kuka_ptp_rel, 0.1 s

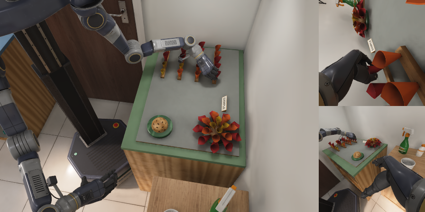R joints 17 44 -11 45 65 -104 -47, 500 -123 174, -55 42 -72, 52 85 10, 96, tips 15 -12 123, 21 106 124, 4 106 125, -13 107 122, -28 104 102. L joints 76 31 -11 49 63 -59 -143, 403 669 67, 43 59 -68, -80 59 1, 14, tips 15 -27 125, 15 -67 126, 6 -44 74, -10 -40 66, -21 -39 60. Torso joints 698. Base. Camera 899 -103 1066, -45 34 -83, 65 76 -5

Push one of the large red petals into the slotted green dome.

L: GRIP(0.0)
L: SET_thumb({thumb_x 0.0, thumb_y -2.4, thumb_z -0.5})
L: SET_index({index_x 0.1, index_y 1.7, index_z -0.5})
L: SET_middle({middle_x 0.0, middle_y 0.0, middle_z -1.0})
L: SET_ring({ring_x 0.0, ring_y 0.0, ring_z -1.0})
L: SET_little({little_x 0.5, little_y 0.0, little_z -1.0})
